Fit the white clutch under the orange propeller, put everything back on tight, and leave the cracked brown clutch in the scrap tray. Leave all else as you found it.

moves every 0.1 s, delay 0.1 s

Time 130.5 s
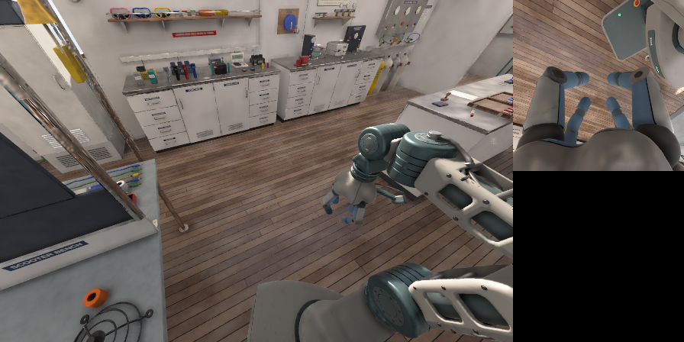C545 R568621325500600500401500489049t500466657i534500657m500534657r466500657e588554256 E509545

B538502530
B533501526
R500500499 B529501522
B524501518
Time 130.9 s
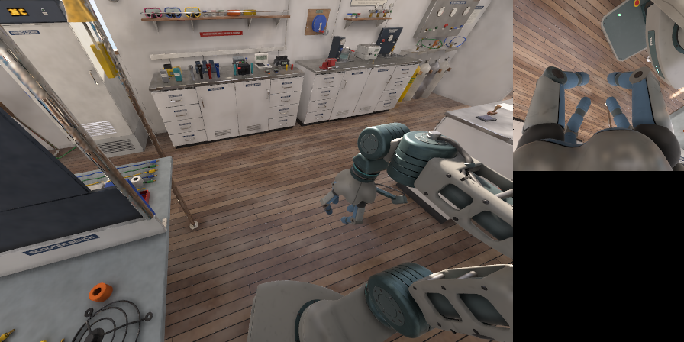C545 R568621325500600500401500489049t500466657i534500657m500534657r466500657e588554256 E509545

R501500500 B519501514
B515500509
B510500506
B505500503
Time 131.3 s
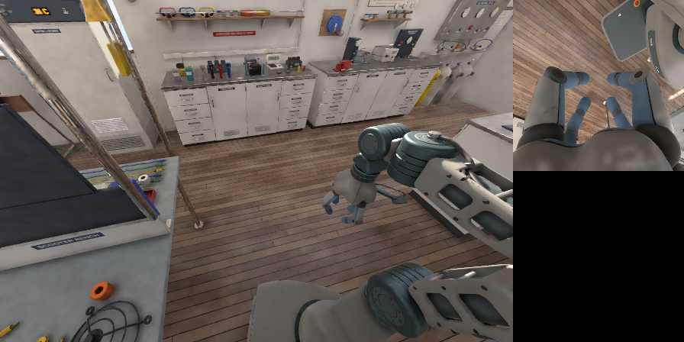C545 R568621325500600500401500489049t500466657i534500657m500534657r466500657e589554256 E509545

hold
hold
hold
B500500500
